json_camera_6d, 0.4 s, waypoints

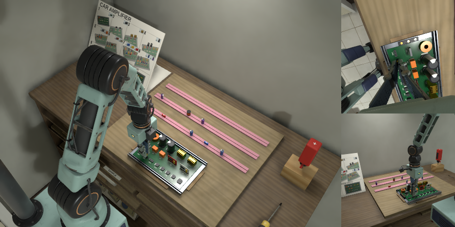R -99 147 1311, 0 64 77, 64 -59 49, 4. Base. Camera 1170, 0 -64 -77
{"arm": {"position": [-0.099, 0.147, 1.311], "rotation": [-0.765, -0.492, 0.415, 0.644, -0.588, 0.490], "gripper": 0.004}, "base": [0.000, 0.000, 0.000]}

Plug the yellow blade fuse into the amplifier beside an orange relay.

{"arm": {"position": [-0.099, 0.154, 1.318], "rotation": [-0.766, -0.491, 0.416, 0.643, -0.588, 0.490], "gripper": 0.000}, "base": [0.000, 0.000, 0.000]}
